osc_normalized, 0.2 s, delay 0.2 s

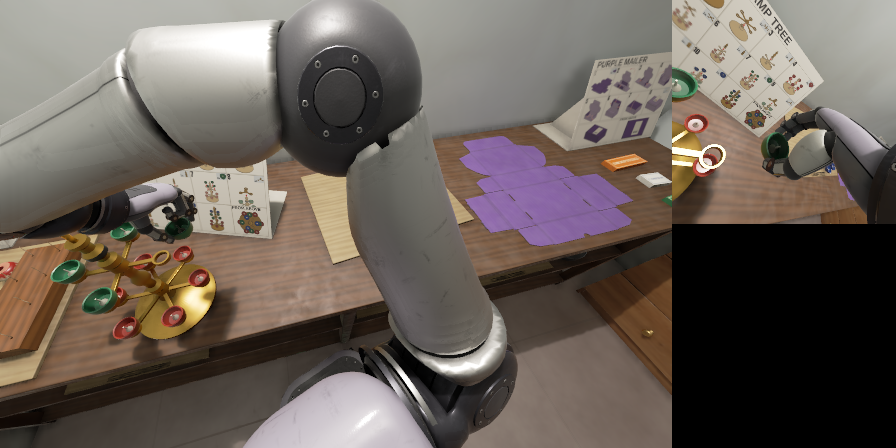R 440 80 247, 0 -1 -100, 71 -71 0, 33, tips 11 16 104, 20 61 105, 5 62 105, -9 37 47. Base. Head -31 54. Camera 113 -38 556, 51 -30 -81, -51 -86 0

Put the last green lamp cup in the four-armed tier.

[0.005, 0.049, -0.066, 0.006, -0.003, 0.029, 0.53, 0.009, 0.001, -0.001, 0.000, 0.000, 0.000, 0.000, 0.000, 0.000, 0.000, 0.000, 0.000, 0.000, 0.000, 0.000, 0.000, 0.000]
